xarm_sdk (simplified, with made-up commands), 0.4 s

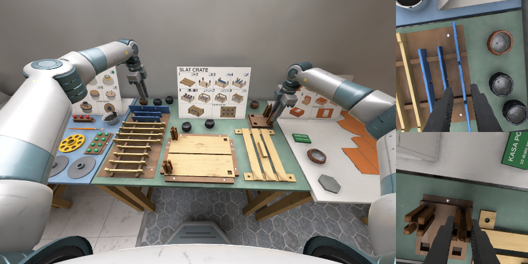R 693 -427 71, 0 0 -100, -100 3 0, 27. L 810 315 124, 0 0 -100, 100 -3 0, 30. Base. Head 0 49. Camera 135 -1 584, 66 0 -75, 0 -100 0
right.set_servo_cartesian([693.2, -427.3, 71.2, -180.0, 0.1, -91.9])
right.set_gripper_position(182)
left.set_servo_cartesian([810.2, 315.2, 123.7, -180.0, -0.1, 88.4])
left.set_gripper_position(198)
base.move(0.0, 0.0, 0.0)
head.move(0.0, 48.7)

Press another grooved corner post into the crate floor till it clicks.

right.set_servo_cartesian([692.5, -426.7, 94.2, -180.0, 0.1, -91.9])
right.set_gripper_position(0)
left.set_servo_cartesian([810.2, 315.2, 123.5, -180.0, -0.1, 88.4])
